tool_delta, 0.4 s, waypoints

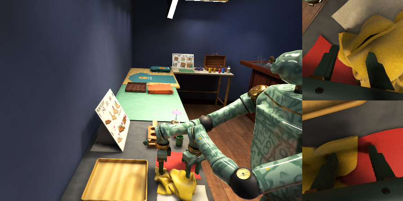R 80 672 872, 0 100 4, 2 -4 100, 50. L 222 630 776, 1 100 1, -86 1 -50, 46. Base. Camera 691, 1 33 94, 100 -4 0

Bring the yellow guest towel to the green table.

R500500504 B500500500
